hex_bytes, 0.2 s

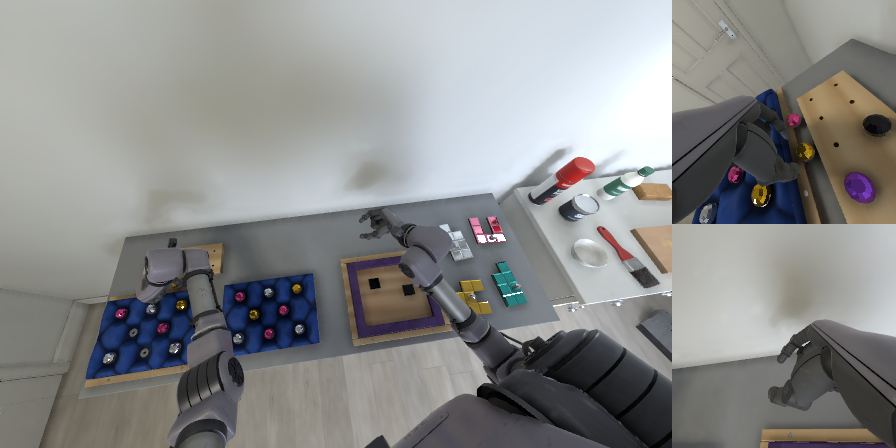R 87 650 315, -74 67 1, 11 11 99, 22, tips 15 21 125, 23 72 126, 5 43 74, -11 40 66, -27 38 59. L -529 748 156, 0 100 0, 96 0 28, 22, tips 15 -21 125, 23 -72 126, 5 -43 74, -11 -40 66, -27 -38 60. Base. Camera 802, 0 89 45, 100 0 0

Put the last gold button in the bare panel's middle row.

800800800800800800C4D80080080080080080080080080080080080080080080085C80D838800800800C31800800800800800800800800800800800800800800800800800800
